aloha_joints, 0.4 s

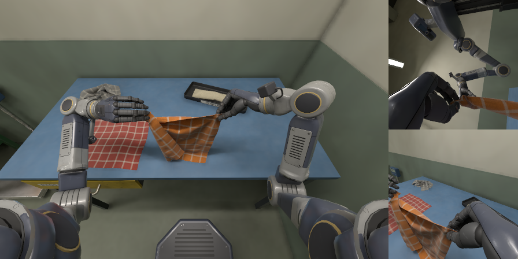R joints 23 38 -18 119 55 -103 28, 439 -87 1110, -6 57 -82, 95 28 12, 0, tips 15 42 125, 22 53 126, 4 49 126, -12 47 122, -27 49 109. L joints 49 41 -37 79 131 -106 -110, 430 159 1117, 25 -93 -29, 66 38 -65, 0, tips 15 -41 123, 20 -56 125, 4 -54 125, -12 -50 122, -28 -51 109. Torso joints 608. Base. Head 0 52. Camera 108 1 1462, 61 0 -79, 0 -100 0
[0.847, 0.707, -0.639, 1.378, 2.293, -1.852, -1.925, 0.00, 0.015, -0.041, 0.123, 0.020, -0.056, 0.125, 0.004, -0.054, 0.125, -0.012, -0.050, 0.122, -0.028, -0.051, 0.109, 0.408, 0.670, -0.308, 2.074, 0.962, -1.804, 0.480, 0.00, 0.015, 0.042, 0.125, 0.022, 0.053, 0.126, 0.004, 0.049, 0.126, -0.012, 0.047, 0.122, -0.027, 0.049, 0.109, 0.608, 0.000, 0.000, 0.000, 0.000, 0.908]

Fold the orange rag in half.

[0.824, 0.696, -0.652, 1.267, 2.216, -1.803, -1.923, 0.00, 0.017, -0.053, 0.118, 0.020, -0.047, 0.122, 0.005, -0.051, 0.124, -0.012, -0.050, 0.122, -0.028, -0.051, 0.109, 0.387, 0.624, -0.372, 1.996, 0.813, -1.709, 0.402, 0.00, 0.017, 0.061, 0.116, 0.020, 0.040, 0.121, 0.005, 0.043, 0.123, -0.012, 0.046, 0.121, -0.027, 0.050, 0.109, 0.608, 0.000, 0.000, 0.000, 0.000, 0.908]
